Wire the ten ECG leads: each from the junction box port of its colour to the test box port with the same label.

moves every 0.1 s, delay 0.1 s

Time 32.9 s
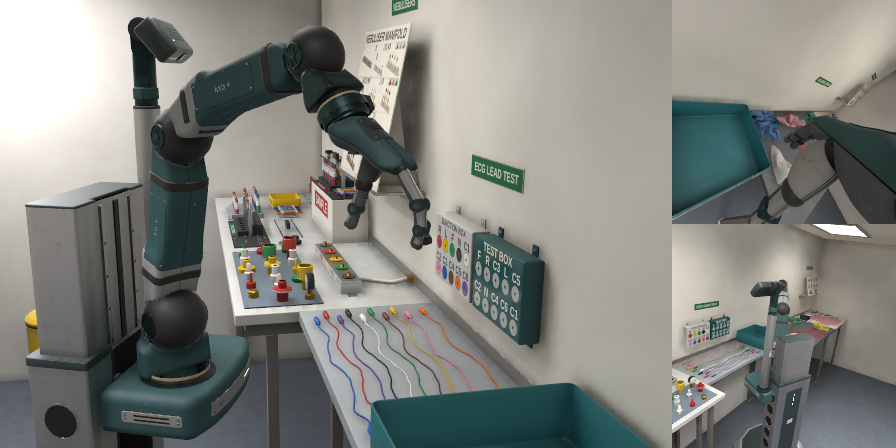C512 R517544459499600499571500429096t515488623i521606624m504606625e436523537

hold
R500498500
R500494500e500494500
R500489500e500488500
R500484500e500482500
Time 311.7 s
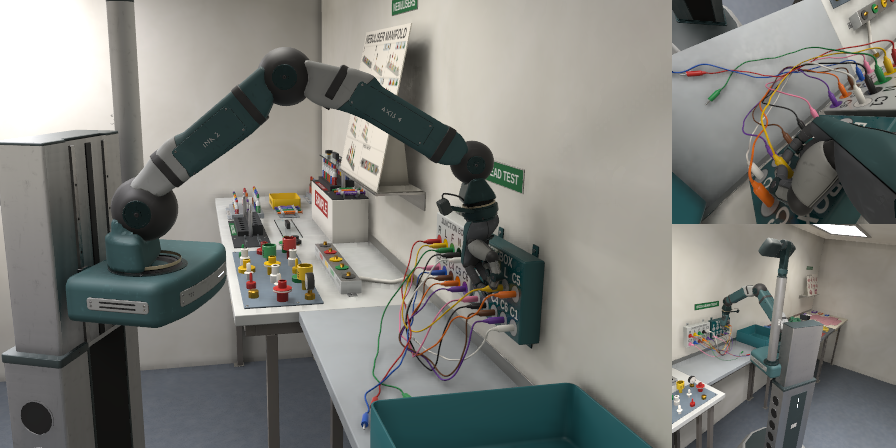C512 R571593546538574445484564575000t518536606i519556608m507545563e479499551

R507499501
R508499501
R508499501
R508498501
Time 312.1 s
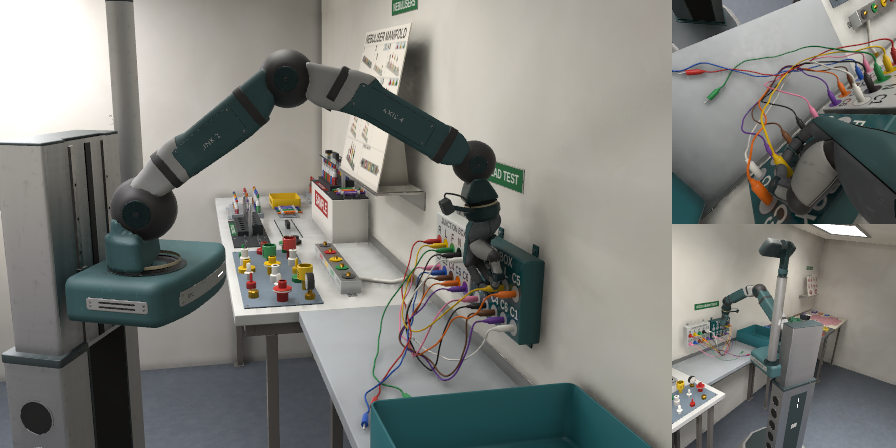C512 R572593546538574445484564575000t520536606i519556608m507545563e479500551

R508498501
R508498501
R506499501
R507499501
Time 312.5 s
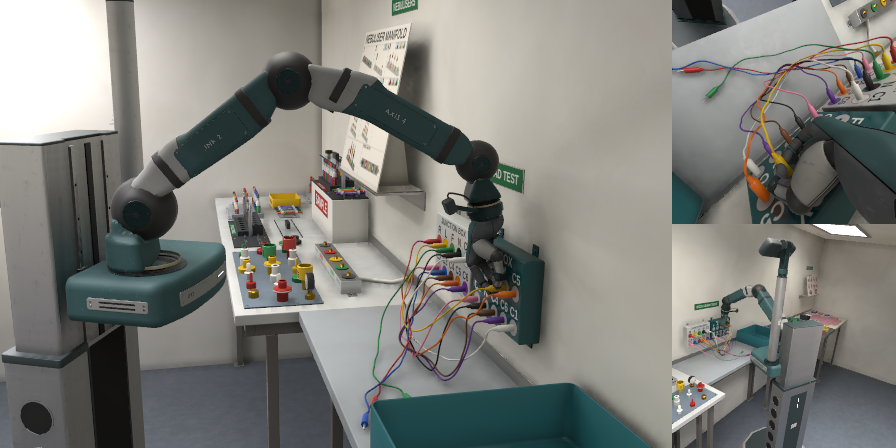C512 R573593546538574445484564575000t520536606i518556608m506545562e480501551

hold
hold
R504499500t500513492i503486491
R501498500t500505498i501495498
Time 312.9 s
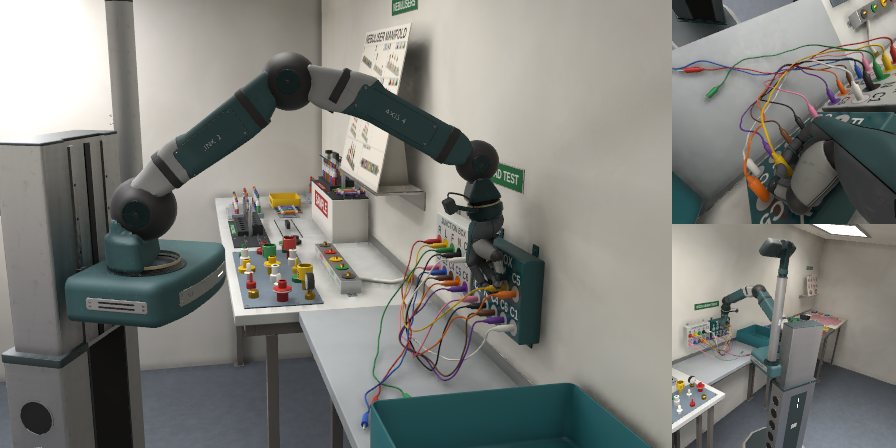C512 R573593546538574445483564575000t520536606i519556609m506545562e480501551

R495493502t500499500i500501500
R489486504501503499500t500496501i499503500
R480479502502507498500t501494501i500504499
R474476497503511497500t499494501i499509499m500499505
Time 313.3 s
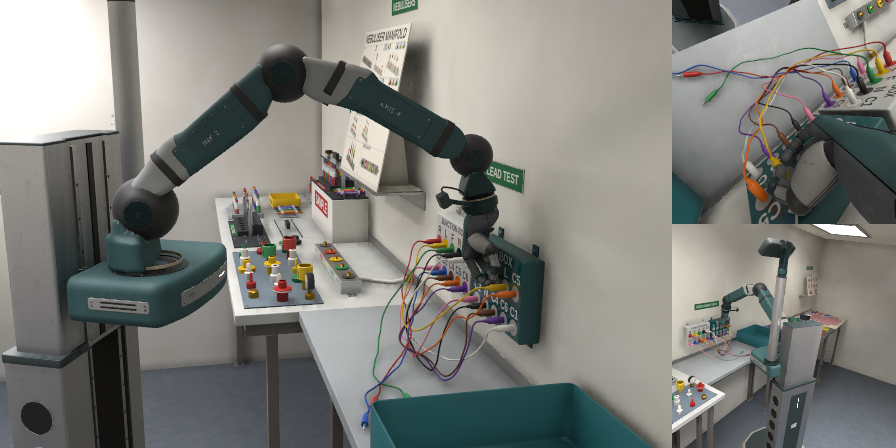C512 R570589547538574444487564576003t520534606i518558609m507545563e477497552

R475479492503514496500t498496500i499507499m500499506
R477484489504516495500m500500506
R478488487504517495500m500500506
R479490485504517496500m500500505
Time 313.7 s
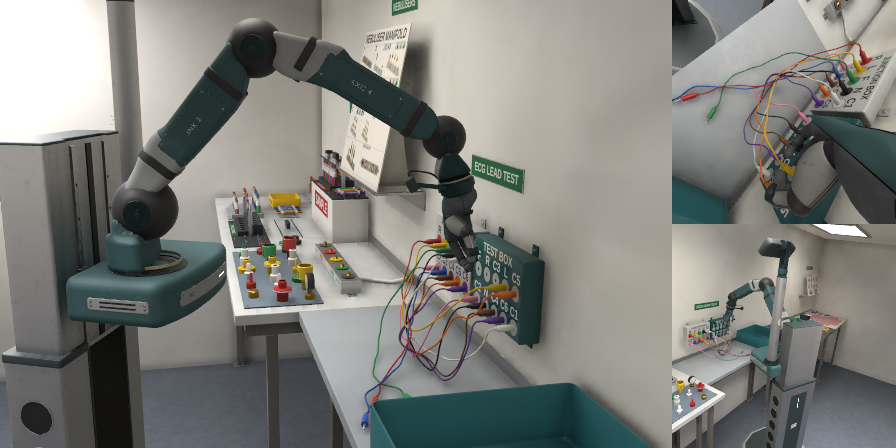C512 R559581543531575441508560580011t518529607i517566608m507544569e466487550

R479491485504516496500i500499500m500500504
R479493485505517495500
R478494485505517495500
R477496485505516495500
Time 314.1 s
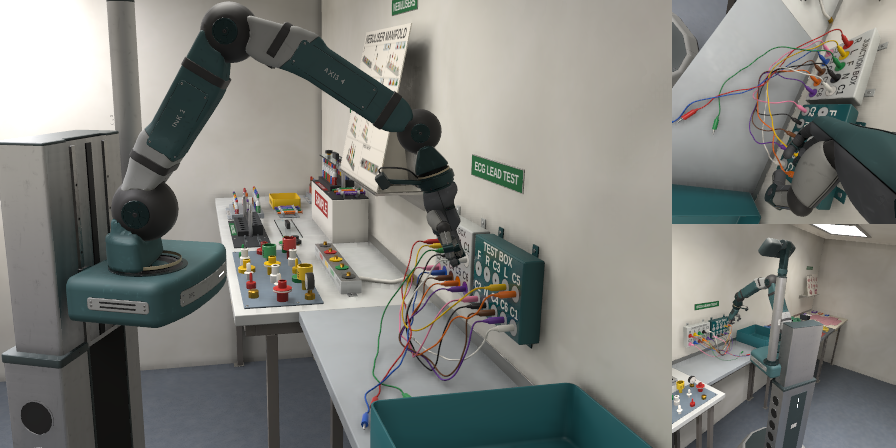C512 R550577537521577440532553579011t518528607i517565608m507544574e455481548

R477497485505516495500
R477498486505516495500
R476500485505516495500
R476502485505516495500
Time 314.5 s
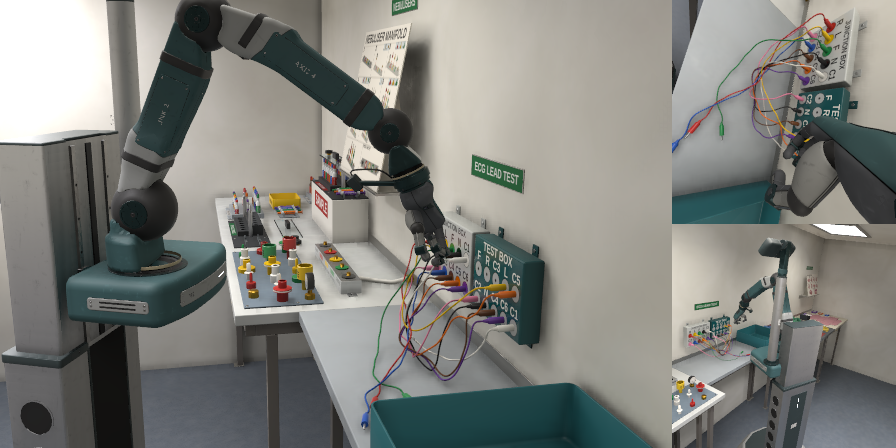C512 R538576530512580442556543571011t518528607i517565608m507544574e443476546

R477503486505516495500
R478504486505516495500
R478507486505516494500
R478509486505516494500
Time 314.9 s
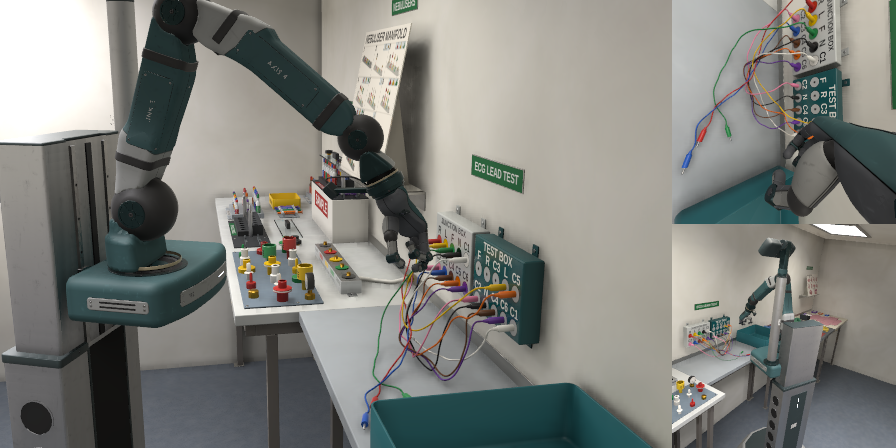C512 R529579525506584446575532558011t518528607i517565608m507544574e435473545

R479512486505516494500
R480515487506516494500
R482519487506515494500
R483523488506515494500
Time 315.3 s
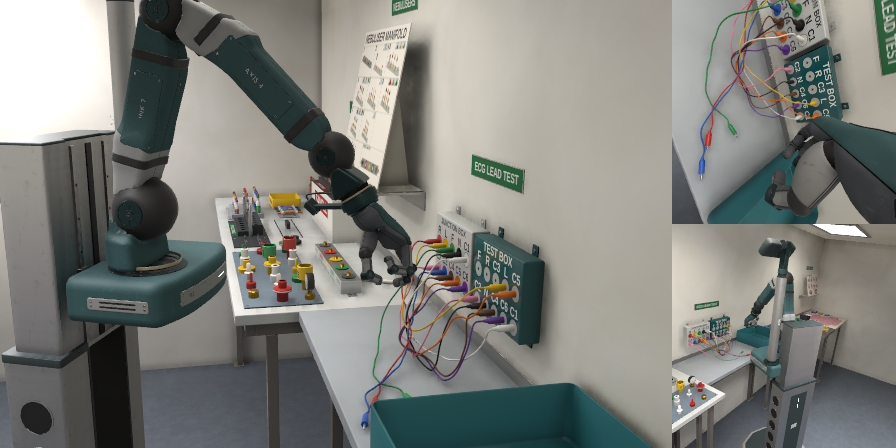C512 R521584520502588452588522543011t518528607i517565608m507544574e432472545

R485530488506515494500
R487536489506515493500
R490543490506514493500
R491548491505512494500
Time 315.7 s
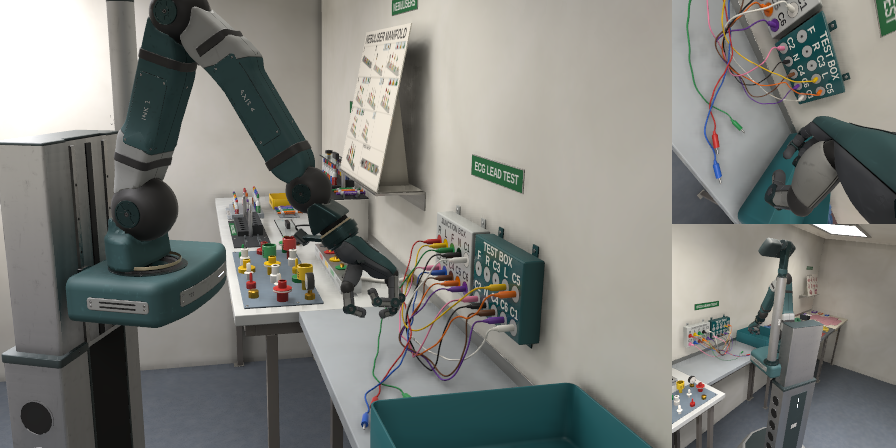C512 R515600516501592461597508521011t518528607i517565608m507544574e440475541

R494551493504510495500
R497551495503507496500
R498549497502505497500
R499545498501503497500
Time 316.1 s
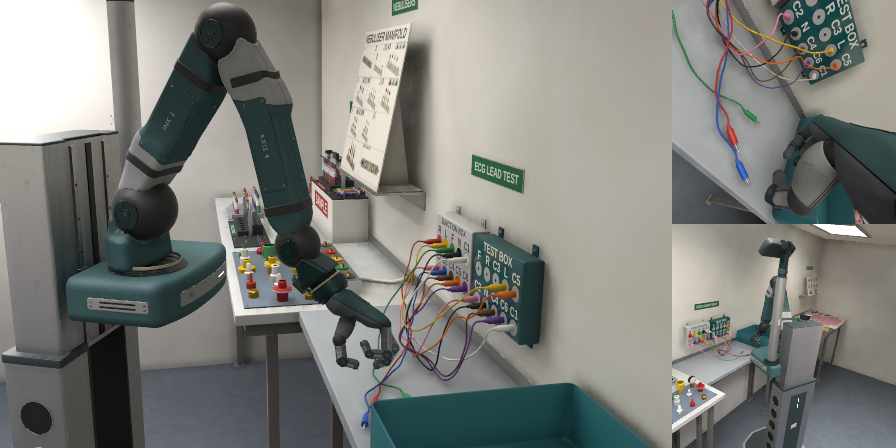C512 R513622514502594466599502510011t518528607i517565608m507544574e461486533

R499536499501502498500
R500525500
R500513501
hold
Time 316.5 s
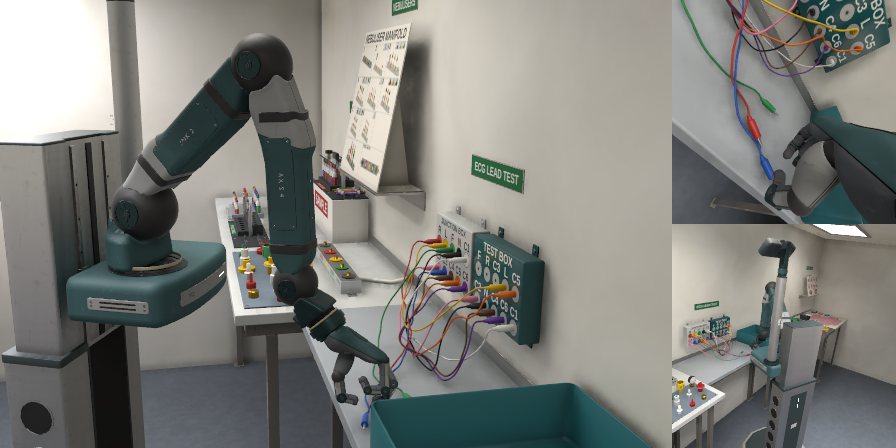C512 R513633514502594467600500508011t518528607i517565608m507544574e471494529

R500500500
hold
R500501500
R500505499
R501511499
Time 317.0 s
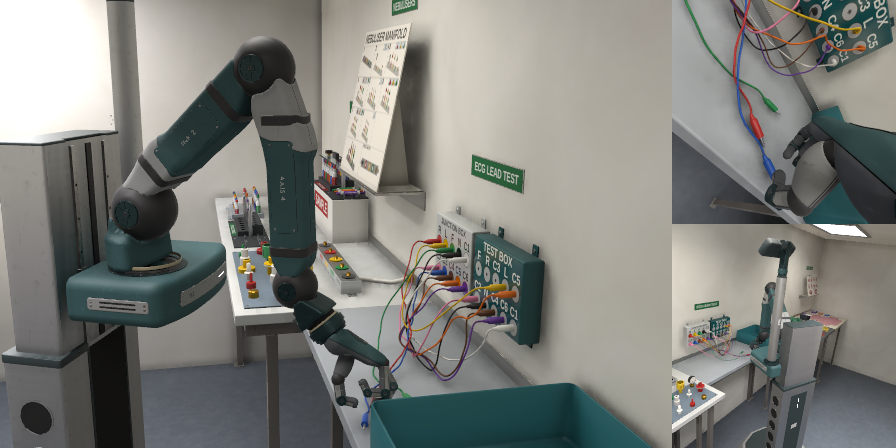C512 R513634513503594467600500508011t518528607i517565608m507544574e472496529

R501513499
R500512500
R500510500
R500508500
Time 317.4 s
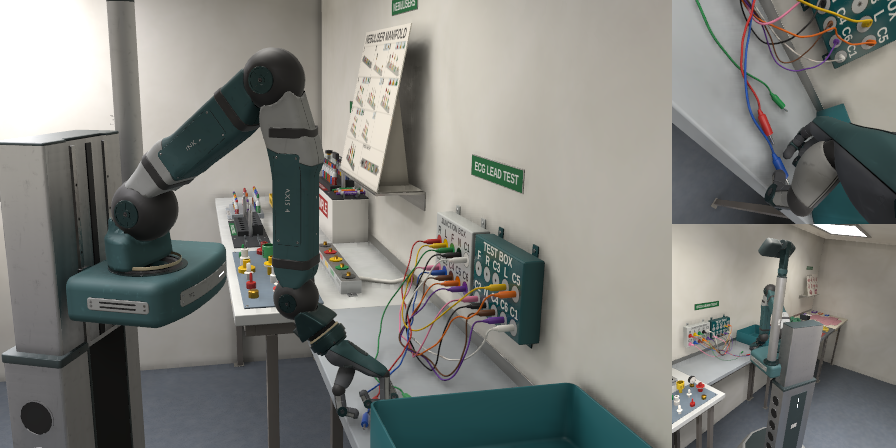C512 R513640513503594467600500508011t518528607i517565608m507544574e477501527

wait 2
Ri500501500
hold
Rt500505500i501496501
hold
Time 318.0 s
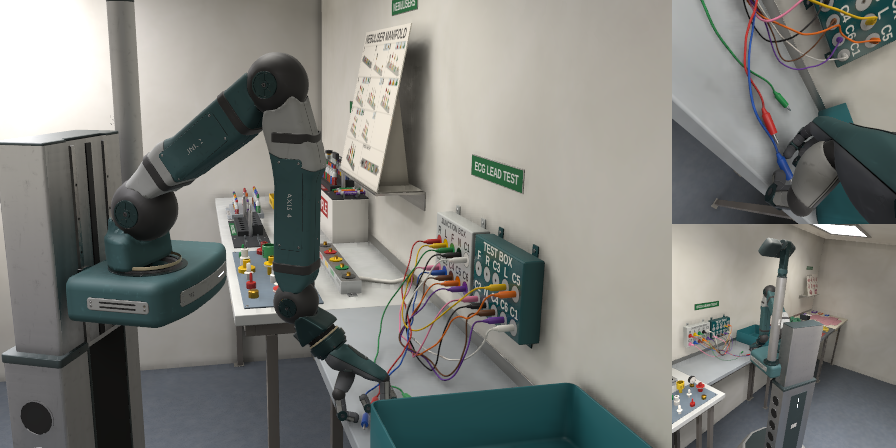C512 R513640513503594467600500508010t518529606i518565607m507544574e477502527

Ri500495500
Rt500502500i500495500
Ri500495500
Rt500502500i501496501
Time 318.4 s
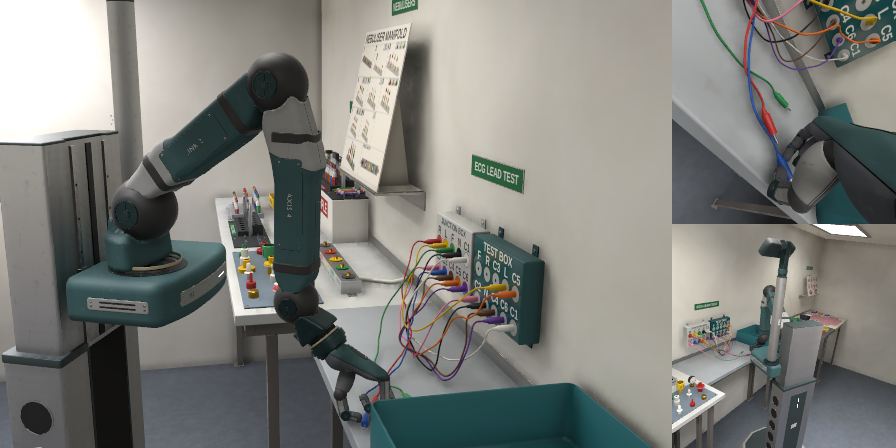C512 R513640513503594467600500508003t518534607i518558608m507544574e477502527

Rt500500499i500498499
Rt501508495i502493495m500500498
Rt502514491i503487491m500500497
Rt502514492m500500497
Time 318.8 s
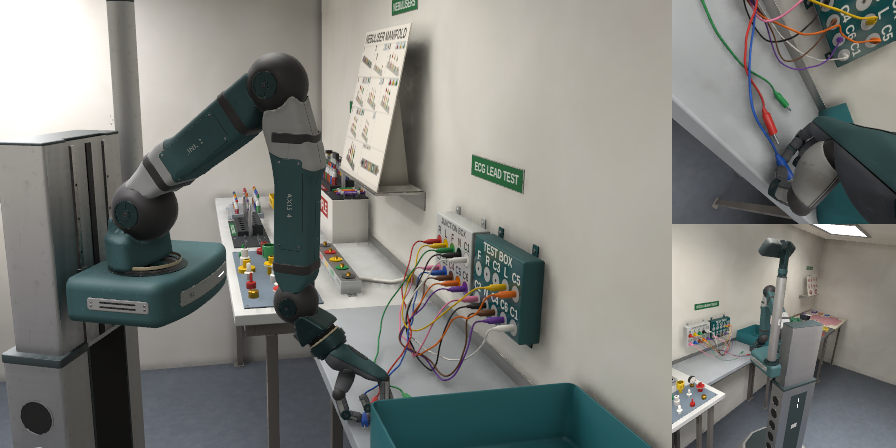C512 R513641513503594467600500508000t518535605i519557606m507544572e477502527

R500498500t501509495i502491495m500500497
R500489500499499501500t500504498i501495498m500500497
R500478500498497502500m500500497
R500465501497494503500m500500497
